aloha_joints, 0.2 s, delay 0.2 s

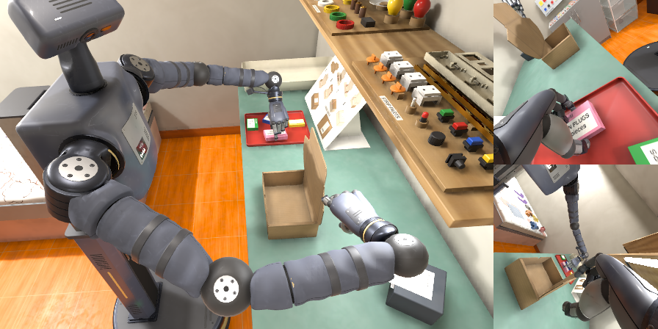R joints 68 32 -52 48 129 -100 -108, 595 -183 1069, 5 58 -81, -49 72 49, 32, tips 15 14 125, 15 80 126, 6 44 74, -10 40 66, -22 39 59. L joints 48 55 -53 58 108 -79 -94, 527 413 875, 0 0 -100, -10 100 0, 35, tips 15 -11 124, 15 -79 125, 6 -44 72, -10 -41 63, -21 -39 58. Torso joints 763. Base. Camera 379 -629 1664, 2 74 -68, 100 -6 -4
[0.844, 0.954, -0.927, 1.006, 1.881, -1.385, -1.647, 0.37, 0.015, -0.011, 0.124, 0.015, -0.079, 0.125, 0.006, -0.044, 0.072, -0.010, -0.041, 0.063, -0.021, -0.039, 0.058, 1.180, 0.567, -0.906, 0.830, 2.247, -1.740, -1.887, 0.34, 0.015, 0.014, 0.125, 0.015, 0.080, 0.126, 0.006, 0.044, 0.074, -0.010, 0.040, 0.066, -0.022, 0.039, 0.059, 0.763, 0.000, 0.000, 0.000]

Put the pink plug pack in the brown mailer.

[0.857, 1.078, -0.903, 1.297, 1.890, -1.322, -1.356, 0.21, 0.015, -0.024, 0.123, 0.016, -0.068, 0.124, 0.006, -0.044, 0.067, -0.010, -0.041, 0.059, -0.021, -0.040, 0.055, 1.181, 0.567, -0.906, 0.830, 2.248, -1.740, -1.887, 0.34, 0.015, 0.015, 0.125, 0.015, 0.080, 0.126, 0.006, 0.044, 0.073, -0.010, 0.040, 0.066, -0.021, 0.039, 0.058, 0.763, 0.000, 0.000, 0.000]
